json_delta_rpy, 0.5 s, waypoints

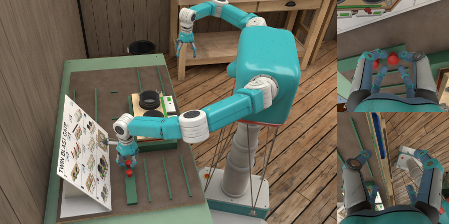R 401 -263 197, 0 0 -100, -87 50 0, 111, tips 0 -62 123, 62 0 123, 0 62 123, -62 0 123. L 526 454 64, 0 1 -100, 78 -63 -1, 37, tips 0 25 123, 25 0 123, 0 -25 123, -25 0 123. Base. Camera 208 1291 1135, 13 -73 -67, -98 -20 2

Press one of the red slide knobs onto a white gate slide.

{"right": {"position": {"x": -0.1, "y": 0.0, "z": 0.1}, "thumb": {"thumb_x": 0.0, "thumb_y": -0.8, "thumb_z": 0.1}, "index": {"index_x": 0.1, "index_y": 0.0, "index_z": -0.1}, "middle": {"middle_x": 0.0, "middle_y": -0.2, "middle_z": -0.1}, "ring": {"ring_x": -0.5, "ring_y": 0.0, "ring_z": 0.7}}, "left": {"position": {"x": -0.1, "y": -0.7, "z": -7.0}, "thumb": {"thumb_x": 0.0, "thumb_y": 0.1, "thumb_z": 0.0}, "index": {"index_x": 0.1, "index_y": 0.0, "index_z": 0.0}, "middle": {"middle_x": 0.0, "middle_y": 0.3, "middle_z": 0.0}, "ring": {"ring_x": -0.1, "ring_y": 0.0, "ring_z": 0.0}}}
